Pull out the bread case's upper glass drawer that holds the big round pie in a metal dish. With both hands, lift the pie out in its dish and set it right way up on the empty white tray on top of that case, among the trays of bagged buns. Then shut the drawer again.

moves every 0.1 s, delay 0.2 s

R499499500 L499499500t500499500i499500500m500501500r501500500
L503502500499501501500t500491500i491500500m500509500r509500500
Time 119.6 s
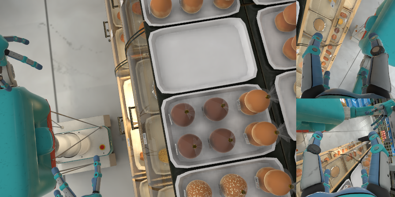C579 R460665231453552572574478564126t500427623i572500623m500572623r428500623e466698160 L412662309523596486481490402126t500573623i573500623m500427623r427500623e373654367

L509507499497501502500t500488500i488500500m500512500r512500500e511506505
L518515498494502504500t500489500i489500500m500511500r511500500e517511509
L529524498490504506500t500492500i489500500m500511500r511500500e518514512
L535531498487505508500t500494500i489500500m500511500r511500500e518516513
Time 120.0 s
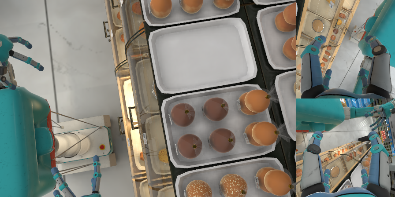C579 R460665231453552572574478564126t500427623i572500623m500572623r428500623e466698160 L417666308519596481480485403110t500561623i561500623m500439623r439500623e377657369

L537536497486505508500t500495500i489500500m500511500r511500500e518518513
L536539497486504507500t500495500i489500500m500511500r511500500
L533540496485504506500t500494500i489500500m500511500r511500500
L531541496484503505500t500492500i489500500m500511500r511500500
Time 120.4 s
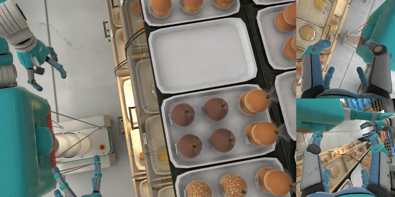C579 R460665232453552572574478564126t500427623i572500623m500572623r428500623e466698160 L432681307506592461476464410090t500554624i549500623m500451623r451500623e385665374

L529544497484501505500t500491500i488500500m500512500r512500500
L526546497484500504500t500491500i488500500m500512500r512500500e511522512
L524546496484499503500t500492500i489500500m500511500r511500500e509522511
L522547496484498502500t500489500i494500500m500506500r506500500e509524511
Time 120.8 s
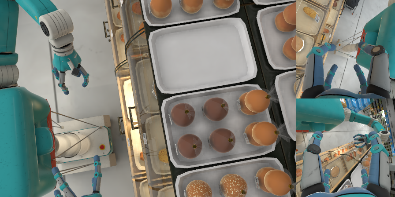C579 R460665232453552572574479564126t500427623i572500623m500572623r428500623e466698160 L446701304498580441478442422067t500544624i536500624m500464624r464500624e392674380

L520548496484496501500t500488500i496500500m500504500r504500500
L518550496484494500500t500496499i494500498m500506498r506500498
L515550496484494500500t500488496i480500493m500520493r520500493
L513550496485492498500t500496499i495500499m500505499r505500499
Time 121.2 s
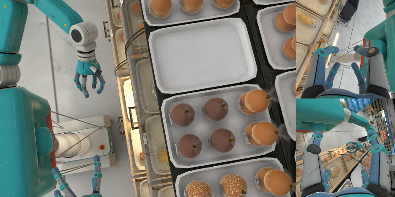C579 R460665232453552572574479564126t500427623i572500623m500572623r428500623e466698160 L455722302500564423483424437048t500533623i529500623m500471623r471500623e396686385

L511551495487490497500t500488497i488500496m500512496r512500496e505530509
L509551495488488497500t500501502i510500503m500490503r490500503e503532509
L507551496489487496500e503537508
L505550496490486495500
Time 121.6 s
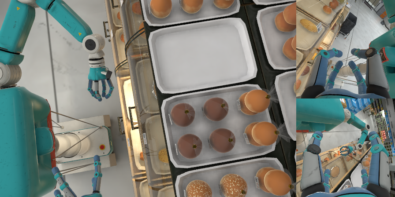C579 R460665232453552572574478564126t500427623i572500623m500572623r428500623e466698160 L461744300513546412488413452028t500524621i518500620m500482620r482500620e399700389

L504549497492484495500
L503547497495483495500t500501500
L502544498497482495500
L500541498499482495500
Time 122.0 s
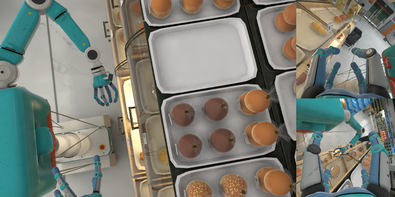C579 R460665232453552572574479564126t500427623i572500623m500572623r428500623e466698160 L464766299536534413492409461042t500528623i528500623m500472623r472500623e397720392

L500539499501482495500
L500536499503482496500
L499534499504482497500
L499531498506482498500e489542488
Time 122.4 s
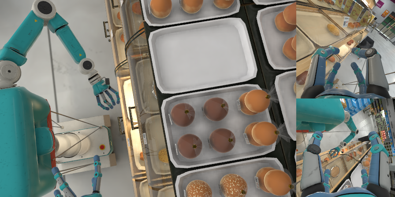C579 R460665232453552572574479564126t500427623i572500623m500572623r428500623e466698160 L465784298560532427496409458043t500528623i528500623m500472623r472500623e391743391

L499528498507483499500
L500525497508483501500
L501523496510484502500
L501520494510485503500
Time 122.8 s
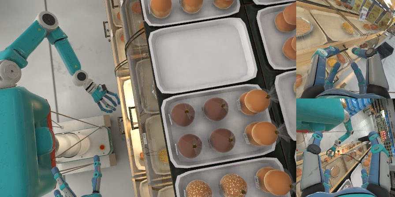C579 R460665232453552572574478564126t500427623i572500623m500572623r428500623e466698160 L466797298577537448507414449043t500528623i528500623m500472623r472500623e388759385

L501516492510487505500
L501511493508490505500
L501506495506493504500
L500503497504496502500
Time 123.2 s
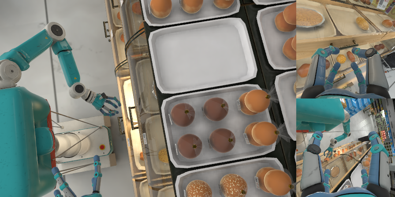C579 R460665231453552572574478564126t500427623i572500623m500572623r428500623e466698160 L467805295582547469522423441043t500528623i528500623m500472623r472500623e395767377

hold
L499499499
hold
hold
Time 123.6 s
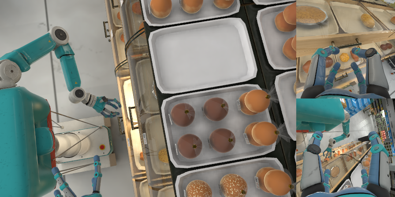C579 R460665232453552572574478564126t500427623i572500623m500572623r428500623e466698160 L467806295583550473525425439043t500528623i528500623m500472623r472500623e396769375

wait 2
L499497500
hold
L499498500
hold
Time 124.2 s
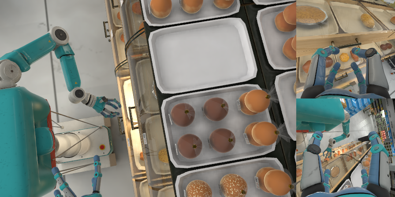C579 R460665232453552572574478564126t500427623i572500623m500572623r428500623e466698160 L467806295583550473525425439043t500528623i528500623m500472623r472500623e396769375

hold
L507504498
L516511496
L525517494
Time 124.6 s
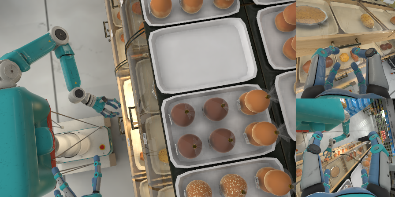C579 R460665232453552572574478564126t500427623i572500623m500572623r428500623e466698160 L467806295583550473525425439043t500528623i528500623m500472623r472500623e397769375

L529521493
L528519493
L522514493
L515509495
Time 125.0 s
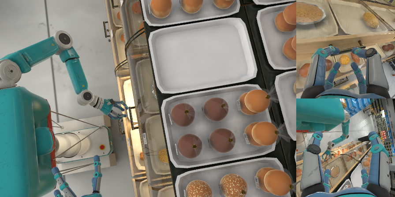C579 R460665232453552572574479564126t500427623i572500623m500572623r428500623e466698160 L479814292583550473525425439043t500528623i528500623m500472623r472500623e403772368

L510505497
L505502498
hold
hold
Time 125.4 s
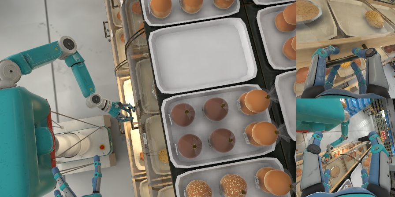C579 R460665232453552572574478564126t500427623i572500623m500572623r428500623e466698160 L485818290583550473525425439043t500528623i528500623m500472623r472500623e406773365

Lt500496500i497500500m500504500r504500500
Lt500488500i489500500m500511500r511500500
Lt500488500i489500500m500511500r511500500
Lt500488500i488500500m500512500r512500500
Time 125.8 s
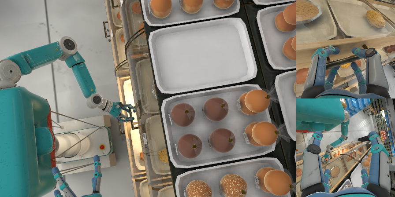C579 R460665232453552572574478564126t500427623i572500623m500572623r428500623e466698160 L485819290583550473525425439040t500526623i527500623m500473623r473500623e406773365

Lt500497498i495500498m500505498r505500498
Lt500490494i486500492m500515492r516500491
Lt500483488i477500483m500524483r526500482
Lt500479486i474500481m500526481r530500478
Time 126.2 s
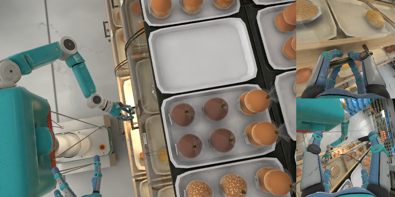C579 R460665232453552572574479564126t500427623i572500623m500572623r428500623e466698160 L485819290583550473525425439018t500516623i515500622m500485622r482500623e406773365

Lt500479486i476500482m500525481r531500477
hold
Lt500485490i479500484m500521483r525500481
hold
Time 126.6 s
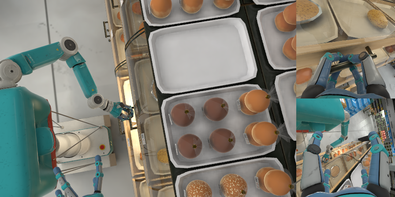C579 R460665232453552572574479564126t500427623i572500623m500572623r428500623e466698160 L485820290582550474526426438000t500507617i505500616m500495616r492500618e406774364

L498493500499500500500
L497493500t500485489m500522483r525500480
L495493499i478500483
L487493498t500484489m500522482r526500479
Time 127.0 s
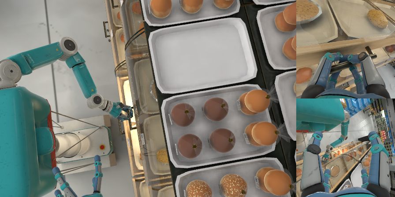C579 R460665232453552572574479564126t500427623i572500623m500572623r428500623e466698160 L485820290582551474526426439000t500506618i505500616m500495617r492500619e406774364

L477493496
L463493493t500483488m500523481
L453493492e473512506
L449493491
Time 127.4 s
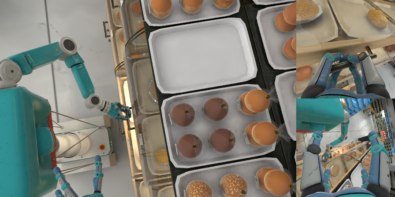C579 R461665232453552572574479564126t500427623i572500623m500572623r428500623e466698160 L480820289582551474527426439000t500507619i505500617m500495617r492500619e402775365

L450492491t500484489i479500484m500522483r526500480
L457492492
L465492494t500485489i480500485m500521484r525500481
L477492496t500485490i480500486m500520485r524500482
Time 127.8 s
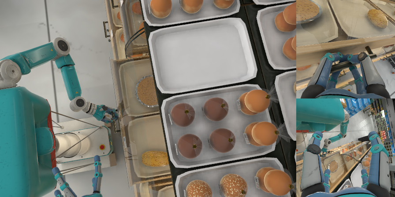C579 R460665231453552572574479564126t500427623i572500623m500572623r428500623e466698160 L460820286582551474527426438000t500506619i505500617m500495618r492500620e390781366

L486493498t500486491i482500487m500519486r523500483
L493493499t500487492i483500488m500518487r522500484
Lt500488492i484500489m500517488r521500485
Lt500489493i486500491m500515490r519500487
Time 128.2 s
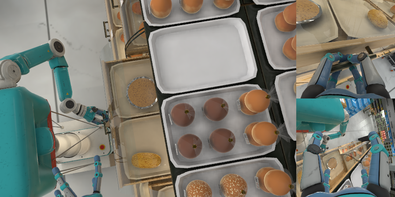C579 R460665231453552572574479564126t500427623i572500623m500572623r428500623e466698160 L452820284582551474526426438000t500507620i505500618m500495618r491500620e387782366

Lt500490494i487500493m500513492r517500489
Rt500504500i496500500m500496500r504500500 Lt500491494i488500493m500512492r516500489
R498499501500501500500t500512500i488500500m500488500r512500500 Lt500497497i495500497m500505496r509500494
R499501503500502501500 L498493499t500510501i510500502m500491501r495500499
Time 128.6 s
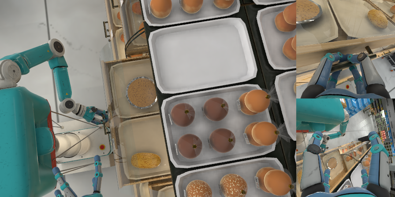C579 R460665232453552572574479564126t500428623i572500623m500572623r428500623e466698160 L452820284582551474526426438000t500507620i505500618m500494619r491500621e387782366

R500503505499503502500t500510499i490500499m500490499r510500499 Lt500518503i520500505m500481504r484500502
R501505507499505504500t500507499i490500499m500490499r510500499 Lt500517503i520500505m500481504r483500502
R503507510499507505500t500506500i489500500m500489500r511500500 L497495499i514500503r485500501
R505508512499508506500t500505500i488500500m500488500r512500500 L497496501i511500502r491500500
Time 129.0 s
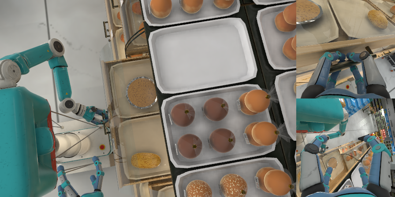C579 R461667233455551573577481561104t500441623i559500623m500559623r441500623e466699159 L451819284582550474526425439022t500519622i515500621m500484621r481500623e386782367

R506510514499508506500t500505500i487500500m500487500r513500500 L492495504i509500501r497500500
R507511515499508506500t500507500i488500500m500488500r512500500 L486493507i508500501r501500500
R505510515499509506500t500508500i488500500m500488500r512500500 L479493511501502500500i503500501r503500500
R505510514498509507500t500509500i493500500m500493500r507500500 L476493515502505500500i499500500r503500500
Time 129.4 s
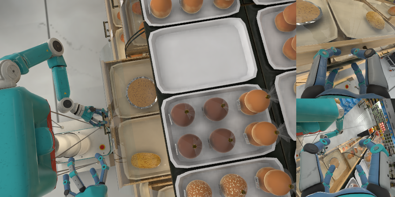C579 R463671239459549577585489552084t500448623i545500623m500545623r455500623e467703159 L449817285582550473526425439039t500526623i527500623m500474623r470500623e384781369

R505510514498509507500t500509500i495500500m500495500r505500500 L479496521504510501500
R506510515499509506500t500512500i496500500m500496500r504500500 L484501525506513501500
R506510515499509506500t500503500i494500499m500494499r506500499 L488504528506516501500
R506510514499509507500t500511497i480500494m500480494r520500494 L489505529507517501500i499500500
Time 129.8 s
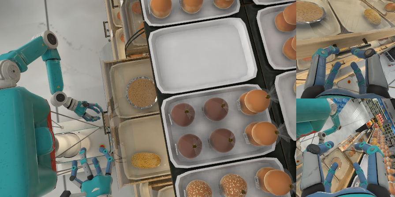C579 R466676246465547581592499540064t500458623i536500623m500536623r464500623e467705158 L440816293579552467520428433039t500526623i528500623m500474623r473500623e379771380

R505510514499509507500t500502500i499500500m500499500r501500500 L489504529507517501500
R506510515498509506500t500512498i488500497m500488497r512500497 L489505529507517502500
R506510515498508506500t500500502i509500503m500509503r491500503 L489505529507517502500
R505510515499508506500t500499501 L489505530507518501500
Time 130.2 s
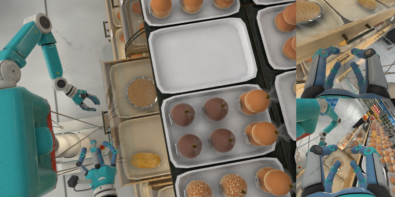C579 R469681252472545585596509527045t500467622i526500621m500526621r474500621e468707158 L435818305568557455503436423039t500526623i527500623m500474623r473500623e377752391

R505510514499509506500i509500502m500509502r491500502 L490504530507517501500
R505510514499509506500 L490503531506515501500
R505509513499508506500 L493500532503511500500
R504508512499507506500 L495498533501507499500
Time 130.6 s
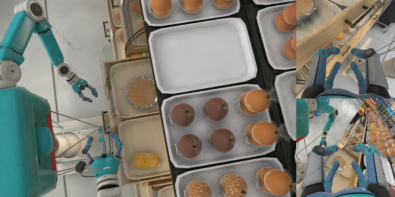C579 R472686259479545587597519514051t500467623i532500623m500532623r468500623e468708159 L430821318554564446484444419039t500526623i527500623m500474623r473500623e374738396

R503506511499506505500 L496496532500505498500
R502506509499505504500 L496495530
R502505507499505503500 L497495528498501499500
R503504507499505503500 L499494528498500498500
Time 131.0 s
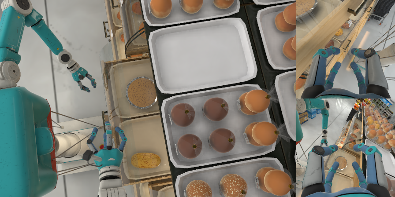C579 R475690264484545588596527504052t500467623i533500623m500533623r467500623e468708161 L428820332549564441475446420039t500526623i527500623m500474623r473500623e359736396

R504505509499506504500 L499494534497500497500
R505508512499507505500 L498492544497501497500
R505510514499508506500 L497490551496501497500
R505510515499509506500e500495503 L498489553496501496500
